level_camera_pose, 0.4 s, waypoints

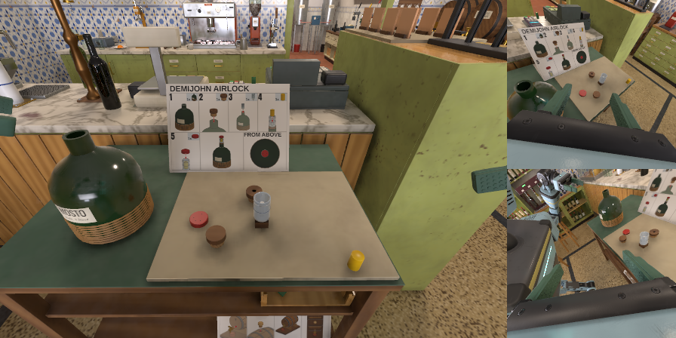R 204 121 109, -88 43 19, 30 19 94, 110. L -296 102 251, 64 49 59, 67 1 -74, 71. Head 15 36. Camera 480, 0 59 81, 100 0 0
R551530277412543519530519594110 L426525313564549559567501426071 E500500

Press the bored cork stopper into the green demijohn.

L450549331571552548555502416071
